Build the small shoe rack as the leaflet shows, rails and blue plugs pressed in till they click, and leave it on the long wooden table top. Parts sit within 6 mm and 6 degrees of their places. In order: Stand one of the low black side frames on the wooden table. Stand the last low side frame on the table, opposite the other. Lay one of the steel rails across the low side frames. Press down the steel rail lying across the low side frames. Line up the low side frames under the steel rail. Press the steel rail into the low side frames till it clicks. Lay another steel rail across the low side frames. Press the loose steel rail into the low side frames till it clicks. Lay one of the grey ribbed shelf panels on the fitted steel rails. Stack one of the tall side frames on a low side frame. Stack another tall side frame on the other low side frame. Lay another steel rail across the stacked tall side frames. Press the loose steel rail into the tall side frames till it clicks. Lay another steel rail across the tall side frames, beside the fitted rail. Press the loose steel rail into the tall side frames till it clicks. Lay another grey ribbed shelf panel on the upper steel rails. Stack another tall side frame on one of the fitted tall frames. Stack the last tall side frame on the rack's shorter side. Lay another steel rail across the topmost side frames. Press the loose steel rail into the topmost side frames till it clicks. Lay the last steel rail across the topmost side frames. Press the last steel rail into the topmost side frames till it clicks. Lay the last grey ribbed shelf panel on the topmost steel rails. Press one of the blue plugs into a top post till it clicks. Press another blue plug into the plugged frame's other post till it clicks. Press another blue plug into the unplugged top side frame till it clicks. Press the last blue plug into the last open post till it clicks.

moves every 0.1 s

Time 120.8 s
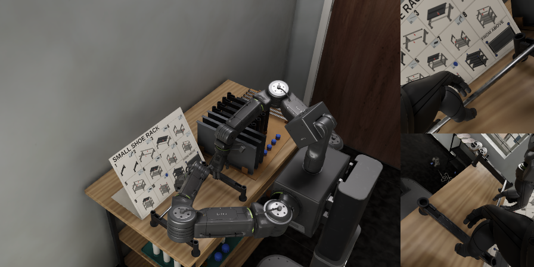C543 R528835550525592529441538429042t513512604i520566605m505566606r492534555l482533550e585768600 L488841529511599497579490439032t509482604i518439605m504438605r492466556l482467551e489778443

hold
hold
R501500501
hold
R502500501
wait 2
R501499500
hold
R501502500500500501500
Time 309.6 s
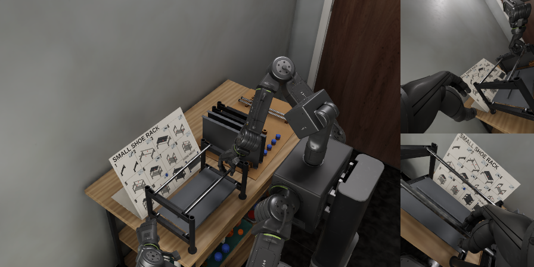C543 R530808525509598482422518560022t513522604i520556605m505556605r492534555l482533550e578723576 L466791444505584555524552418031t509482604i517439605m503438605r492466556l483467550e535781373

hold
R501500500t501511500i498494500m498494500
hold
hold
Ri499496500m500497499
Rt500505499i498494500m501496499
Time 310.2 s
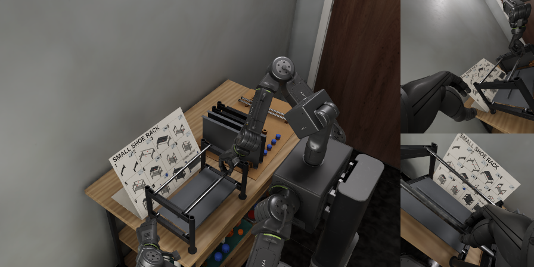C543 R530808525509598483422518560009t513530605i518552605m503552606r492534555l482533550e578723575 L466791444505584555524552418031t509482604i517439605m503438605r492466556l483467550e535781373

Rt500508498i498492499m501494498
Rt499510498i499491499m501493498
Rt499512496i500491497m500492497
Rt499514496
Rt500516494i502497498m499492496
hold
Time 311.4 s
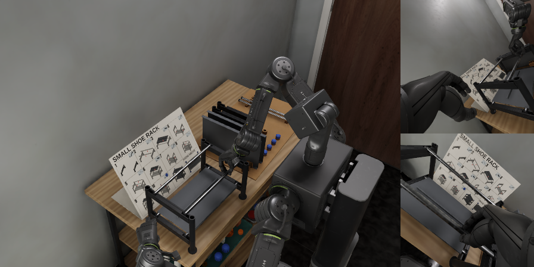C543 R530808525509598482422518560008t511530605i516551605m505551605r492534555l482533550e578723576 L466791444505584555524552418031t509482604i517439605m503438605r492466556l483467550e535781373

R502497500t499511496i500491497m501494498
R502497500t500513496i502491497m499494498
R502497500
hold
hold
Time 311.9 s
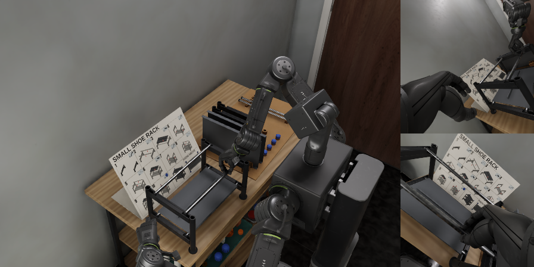C543 R530807525509598483422518561007t511531605i517550605m505551605r492534555l482533550e578722576 L466791444505584555524552418031t509482604i517439605m503438605r492466556l483467550e535781373

hold
R502500500
R502502500
R502504500
R502505500t499504499i500499500m498499500
Rt499506499m497499500
Rt500509498i501499501m497499500
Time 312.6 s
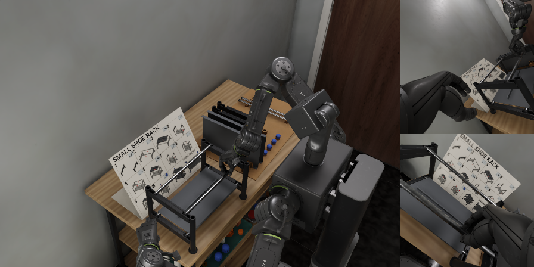C543 R530808525509598483422518561008t510530605i517551606m503551606r492534555l482533550e578723576 L466791444505584555524552418031t509482604i517439605m503438605r492466556l483467550e535781373

R501501501t501512497i501498500
Rt502514496i501497500m500498499 L502499501
Rt502514495i500496498m502497498
hold
hold
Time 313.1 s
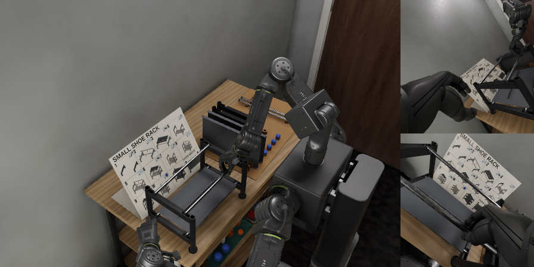C543 R530809525509598482422518560002t511536604i519552606m503551605r492534555l482533550e578723576 L466791444505584555524552418031t509482604i517439605m503439605r492466556l483467550e535781373

hold
hold
Rt498492501i500507500m500507500
Rt497477501i500510500m500510499
Rt498478500i500509499m500509498
Rt498478498i500507499m500510499
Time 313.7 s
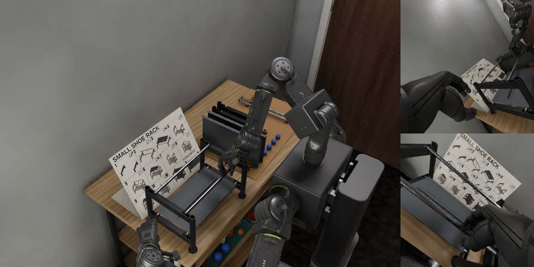C543 R530809525509598483422518560026t509521604i519560606m503559604r492534555l482533550e578723576 L466791444505584555524552418031t509482604i517439605m503438605r492466556l483467550e535781373

Rt499492499i500502500m500504501
Rt499500500i499500500m500501501
Rt500505501m500498501
Rt501505501i499498500
hold
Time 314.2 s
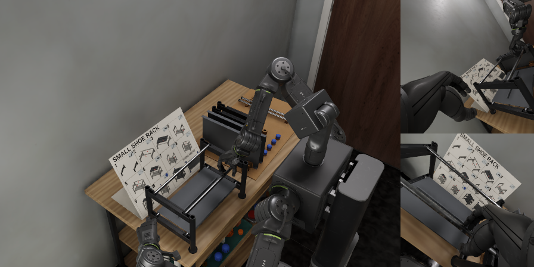C543 R530809525509598483422518560033t508516604i518562605m503562605r492534555l482533550e578723576 L466791444505584555524552418031t509482604i517439605m503438605r492466556l483467550e535781373

hold
Rt500501500
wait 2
R502497500 L501497500
R502492500e500492499 L501491500e499493500
R501483500e500483499 L502483500e499484500
R501474501e500475499 L502474500e499476500
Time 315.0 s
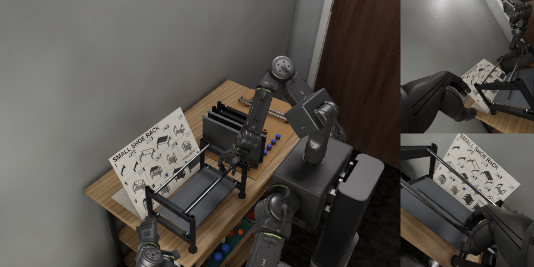C543 R530806525509598482422518560030t508518604i518561605m503561605r492534555l482533550e578721575 L466788444505584555524552418031t509482604i517439605m503438605r492466556l483467550e535779374

R501467501e502471500 L502467500e498472500
R502468500e501472500 L502468500e498472500
R502471500e500473500 L502470501e498473500
R501474500e499474499 L501473501e499473500
R501474500e499474499 L501473500e499474500
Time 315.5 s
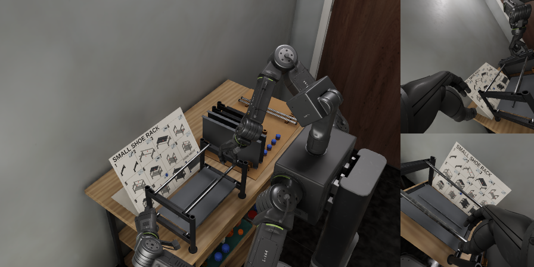C543 R530794525509598483422518560030t508518604i518561605m503561605r492534555l482533550e579709576 L466776444505584555524552418031t509482604i517439605m503438605r492466556l483467550e534767374

R501474501e499475499 L501474500e499474500
R502478500e497476500 L502477500e500475500
R502485501e496483499 L502485500e500480500
hold
hold
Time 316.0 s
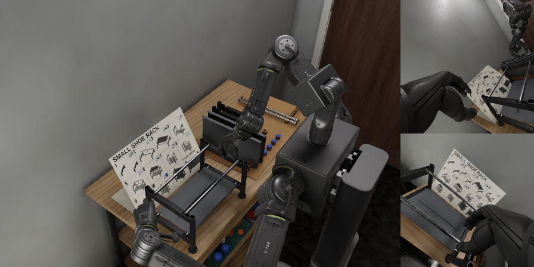C543 R530786525509598483422518561030t508518604i518561605m503561605r492534555l482533550e578700575 L466768444505584555524552418031t509482604i517439605m503438605r492466556l483467550e535758373

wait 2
R502499500
hold
R503500504498502500500t504504500i502497500m502497500 L505500507500501501500t504498500i502502500m502503500
R506500517493506499500t504505500i502496500m502496500 L513504526499504501500t504494499m502502500
R509501531487510497500i502496500m502496500 L522508546498507501500t503500500i502499500m502500500
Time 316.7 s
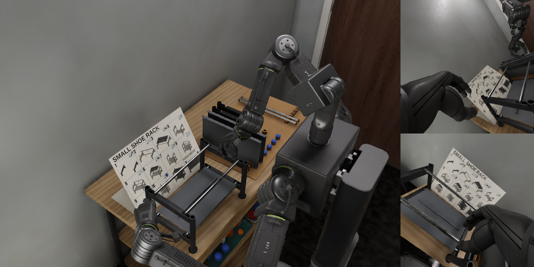C543 R530786527509598480424519562025t511521604i519558605m504559605r492534555l482533550e579701577 L467769446505584554523552418028t512480604i519440605m505440605r492466556l483467550e534758374

R512501541483513497500i501497500m501496500 L528510561497509501500t501498500i501501500m500501500
R514502545481514496500t501506499i500497499m500498499 L531511566497510502500t502487497i500507499m500507498r500500498l500500498
R514502544481515497500t501499500i500499500m500500501e550521538 L531512566498510502500t500500501i500502500m500501500r499500500l499500500
R513502542481515496500t501503500i500498500m500498500 L531512564498510502500t500503501l500500501
R513502541482515496500t501512496i499494498m500494498r500500498l500501498 L530512563498509502500r500500501l500500501
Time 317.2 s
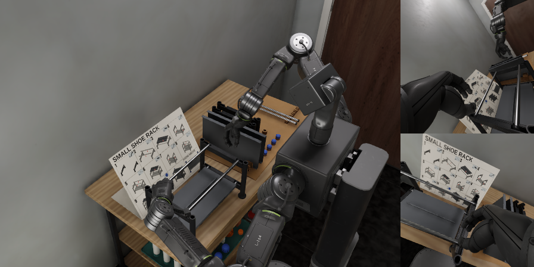C543 R535787544506588453438540568019t513524604i520555605m505556605r492534555l482533550e599710595 L479774472510586550510549413021t513476604i520443605m505442604r491466555l482467550e525752377

R513502542482515496500t500499500i500501500m500499500r500500501l501500500 L530512564498509502500m500499501
R514502543482514496500i500502501l500500501 L531512565498509502500
R514503543481514497500t499492502l500500501 L531512566498510503500
R514503543481514497500 L532512566498510503500
R514503543481515497500 L531512565499510503500
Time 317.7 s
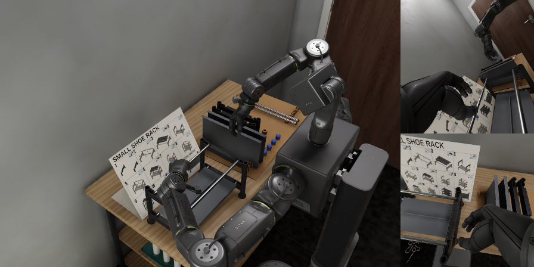C543 R540787561498572430455562565019t512524604i520555606m505555605r492534556l482533550e620722603 L491779499514588544496545411026t513480605i520442605m505441605r492466556l482467550e506742390

R513502542482515496500e534520505 L531512565499510502500e453477561
R513502541482515496500e529518502 L531512565499509502500e456477568
R513503541482514496500e525518501 L531513565498509503500e461477575
R514503541481514496500e522519501 L531513564499509503500e469481579
R514503541481514496500e518516500 L531513564499510503500
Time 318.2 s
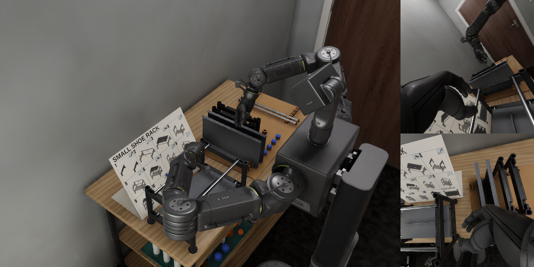C543 R545788578485551415472580553019t512523604i520555606m505555605r492534556l482533550e633731605 L504785526517590540482542411026t513480605i520442605m505441605r492466556l482467550e489733418

R514503540482515496500e516512499 L531513565499509503500
R514503540482515496500 L530513565499509503500
R514502539482515497500 L530513564499509503500
R514502539481514497500 L530513564499510503500
R514503539482514497500 L530514564499509503500
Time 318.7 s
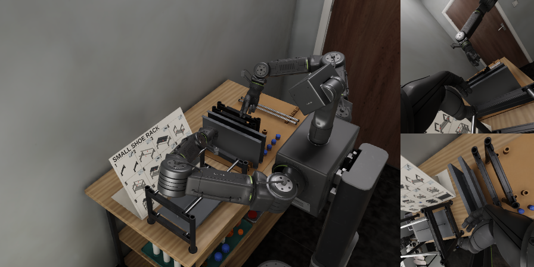C543 R550789596468527409486593533019t512523604i520555606m505555605r492534556l482533550e639736604 L517791554519592535468539414026t513480605i520442605m505441605r492466556l482467550e485732452

R513503539482514496500 L530515564500509503500
R513503538482515496500 L530516563500509503500e518527569
R513502538482515496500 L530517563500509503500e523531567
R512502535482514497500 L529517561500509503500
R511501531485512497500 L528519559500509503500
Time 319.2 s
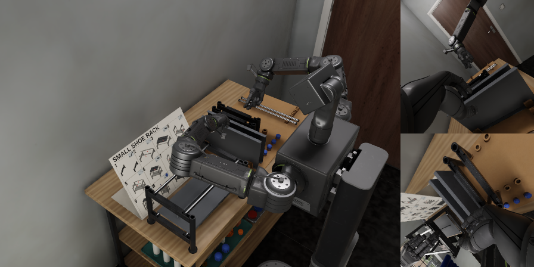C543 R555789613449505414496600508019t512523604i520555606m505555605r492534556l482533550e638740605 L529798581520593530454536419026t513480605i520442605m505441605r492466556l482467550e492743481

R508501523488509498500 L525520553500508503500
R505500513 L520521542501506503500
L514519528501504503500
R501498499499501500500 L508512514
L503505505501501501500
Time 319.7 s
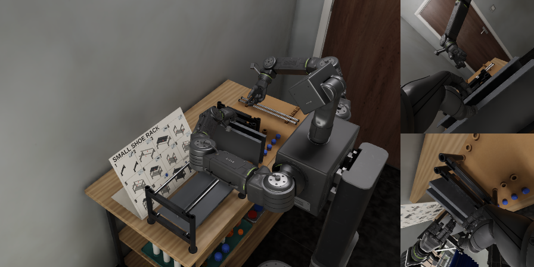C543 R557790620443496418498600497019t512523604i520555606m505555605r492534556l482533550e636742605 L537807598520594527446534423026t513480605i520442605m505441605r492466556l482467550e506756497

hold
hold
hold
hold
hold
R500499497 L501498498
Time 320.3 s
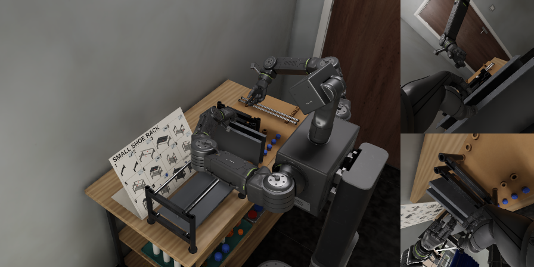C543 R557790620442496418498600497019t512523604i520555606m505555605r492534556l482533550e636742605 L537807598519594528445534423026t513480605i520442605m505441605r492466556l482467550e506757497

R499499496
hold
hold
hold
L499508497
L499516497500499499500e505518500
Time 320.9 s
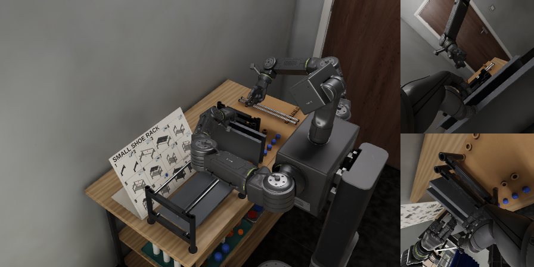C543 R557790619442496418498600497019t512523604i520555606m505555605r492534556l482533550e636742605 L537807598519594528445534423026t513480605i520442605m505441605r492466556l482467550e506757497

L499520497e507523500
L499518497e507522500
L500515497e507518501
L500513498e507515501
L501511498e506511502
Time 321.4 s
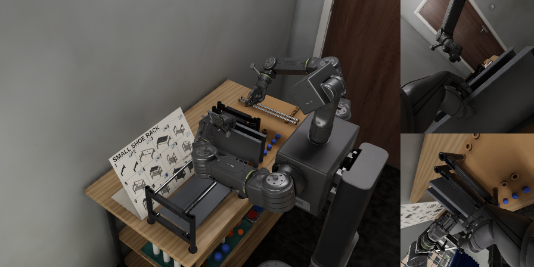C543 R557790619442496418498600497019t512523604i520555606m505555605r492534556l482533550e636742605 L537815598520594528446534423026t513480605i520442605m505441605r492466556l482467550e508765497

L501510499e507510503
L503506501
L504502503
L504499503
L502499501
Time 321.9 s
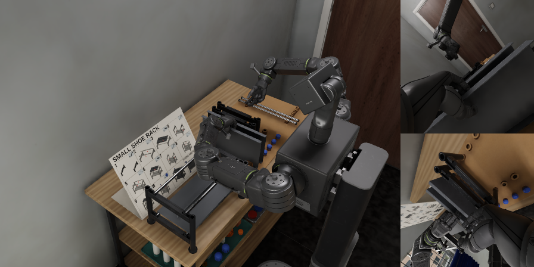C543 R557790619442496418498600497019t512523604i520555606m505555605r492534556l482533550e636742605 L538818599520594528446534423026t513480605i520442605m505441605r492466556l482467550e511767498

hold
hold
hold
Lt501486499i498509500m498511500
Lt502484499
Li499509501m499510500
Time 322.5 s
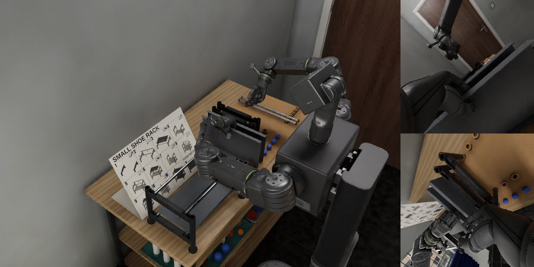C543 R557790619442496418498600497019t512523604i520555606m505555605r492534556l482533550e636742605 L538818599520594528446534423010t513471604i518447605m504449606r492466556l482467550e511767498

Lt501493499i499507500
hold
Lt500496498m500504498
Lt499495498i500504499m499505498
Lt499493497i500506498m499505497
Lt499491497i500507498m500505497
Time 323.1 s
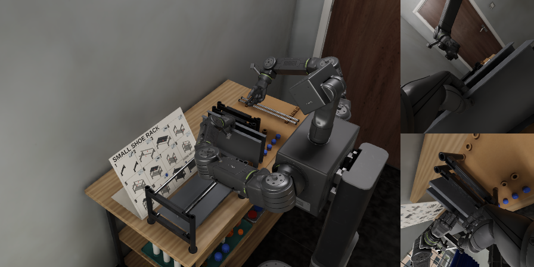C543 R557790619442496418498600497019t512523604i520555606m505555605r492534556l482533550e636742605 L538818599520594528446534423000t513466604i518454606m502453605r492466556l482467550e511767498

Lt499490497i500508497
Lt499488496
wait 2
L501494498t498497499i498501500m501500501
L501489498t498496498i497502499
L500481498t498495497m502501500
L500474498t499493497i498505497
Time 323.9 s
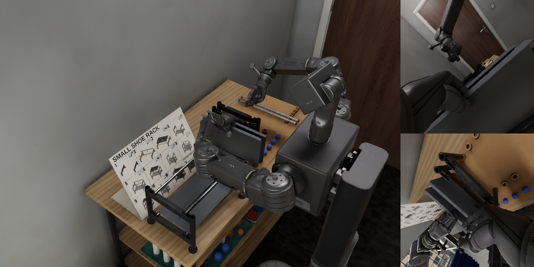C543 R557790619442496418498600497019t512523604i520555606m505555605r492534556l482533550e636742605 L538815599520594528446534423000t512465603i516453606m504452606r492466556l482467550e510766498

L501468498t500492497i500506497m501503498
L502463497t501491497i502507497m499504497
L504455496
R500499497 L506447494
R496499491 L507441493t500498500i501502500m499501500
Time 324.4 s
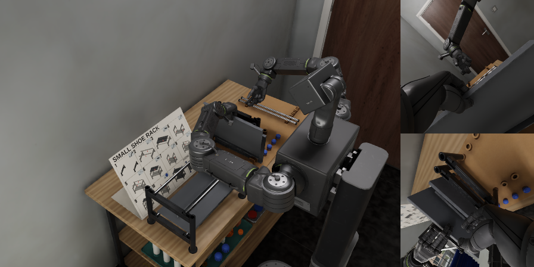C543 R557790619442496418498600497019t512523604i520555606m505555605r492534556l482533550e636742605 L539797599520594528446534423000t512465603i518454605m504452605r492466556l482467550e505756497

R491499484e501503500 L508439492t501497500i500504500m499502500
R487499478e501503501 L508440493t501495499i499506499
R486499477e500503500 L508444493t502492498m500504499
R486499477 L506455495t503490497i498507498m501504499
R486499478 L503468496t503488495i499507497m501504498
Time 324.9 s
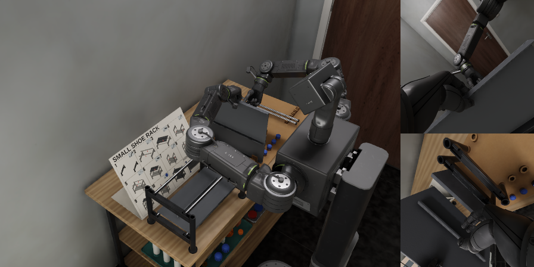C543 R551790611442496418498600497019t512523604i520555606m505555605r492534556l482533550e637743605 L542774597520594528446534423000t512466604i517454606m503453606r492466556l482467550e502740495

R490499484 L501482498
hold
hold
L501499498
R501499498
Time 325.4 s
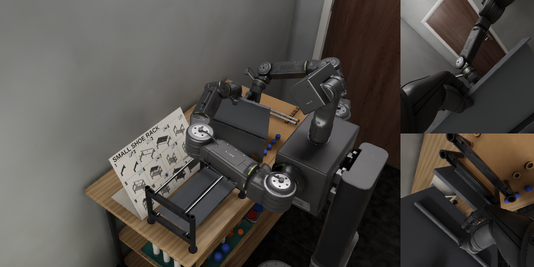C543 R549790608442496418498600497019t512523604i520555606m505555605r492534556l482533550e637743605 L542772597520594528446534423000t513465604i517454606m503453606r492466556l482467550e502738495

hold
hold
hold
L500499497
hold
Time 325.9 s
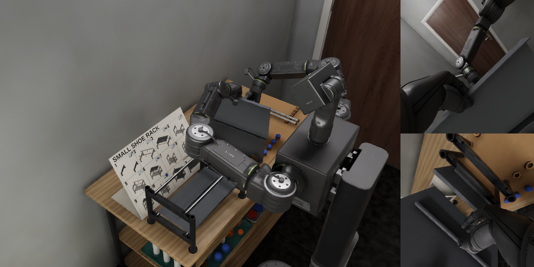C543 R549790608442496418498600497019t512523604i520555606m505555605r492534556l482533550e637743605 L542772596520594528446534423000t513465604i517454606m503453606r492466556l482467550e502738495

hold
hold
R496499491498499498500
R492500484497498497500
R490499480497498497500
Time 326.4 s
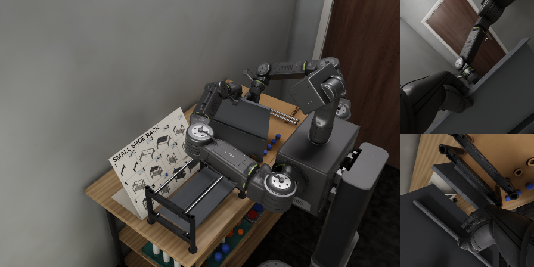C543 R548790605443495418500600495019t512523604i520555606m505555605r492534556l482533550e636743605 L542772596520594528446534423000t513465604i517454606m503453606r492466556l482467550e502738495

R491499482 L500499498
R492498486
R494498488
R494499490
R495499491
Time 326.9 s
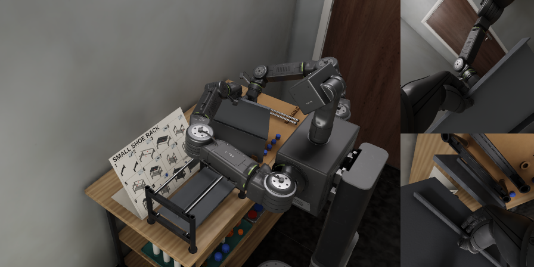C543 R544790600444495417501600494019t512523604i520555606m505555605r492534556l482533550e634743606 L542772596520594528446534423000t513465604i517454606m503453606r492466556l482467550e502738495

R497499493
hold
hold
hold
Rt500504500i500494500m500495500
R500499498
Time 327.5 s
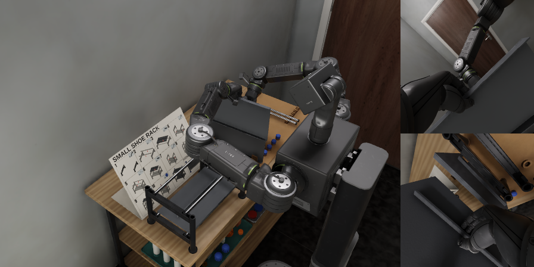C543 R544790599444495418501600494016t512525604i520553606m505553605r492534556l482533550e634743606 L542772596520594528446534423000t513465604i517454606m503453606r492466556l482467550e502738495

Rt500504500i500493499m500495500
Rt500504500i500493499m500495500
Ri500494500m500495500
Rt500503500i500501500m500495500
Rt500504501i500501500m500494500
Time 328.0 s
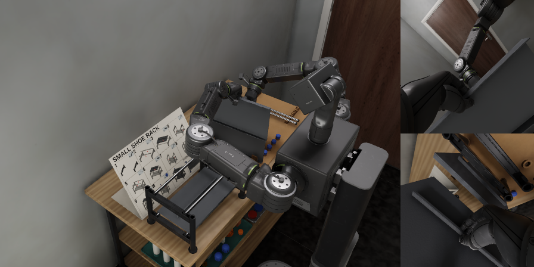C543 R544790599444495418501600494005t513530604i520547606m505547606r492534556l482533550e634743606 L542772596520594528446534423000t513465604i517454606m503453605r492466556l482467550e502738495

Rt500504500m500500499
Rt500505500m500500499
Rt501509496i499494498m499493496r500500499 Lt501497499i501501499m500500499
Rt503524488i497486494m498483492r500500498l500500498 Lt501496499i501502499
Rt506536476i495478489m498476486r500500497l501500498 Lt501494499m501500499
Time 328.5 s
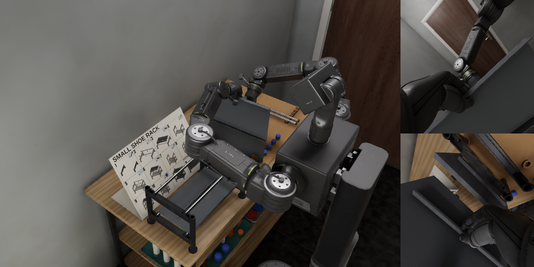C543 R544790599444495418501600494000t513533604i520546605m507546606r492534555l482533549e634743606 L542772596520594528446534423000t513465604i518453606m503452605r492466556l482467550e502738495

Rt507539472i495479488m497476484 Lt501493498i500505499m501502499
Rr500500498l501501498 Lt502492497i500506498m501503499
Ri495480489r500500498l500500498 Lt502491497i499508498m500505499
Rr500500498l500500498
Rr500500498l500500498
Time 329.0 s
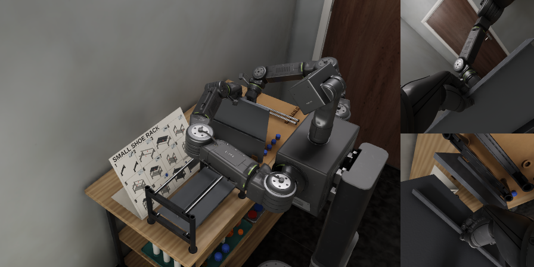C543 R544790599444495418501600494000t513534604i520545605m506546606r492534551l482533546e634743606 L542772596520594528446534423000t513465604i519453606m504452606r492466556l482467550e502738495

hold
Rr499500498l500500498 Lt500498499i499502499m499501499
Lt500497498i498501499m499502498
Rr500501498l500501499 Lt501495497i498500499
R500498499 Lt501494496i498501498m500504497
Lt502492496i499504498m501505497
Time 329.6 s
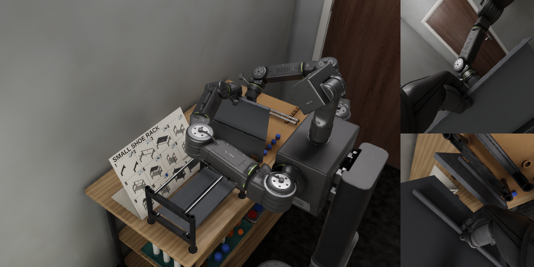C543 R544790599444495417501600494000t513534604i520545605m506546606r492534548l482534544e634743606 L542772596520594528446534423000t513465603i516452605m503452605r492466556l482467550e502738495

Lt502492496i501506497m501506497
Rr499501499l500501499
hold
Li501505500m500501501
Lt499506500i501498500m500494500
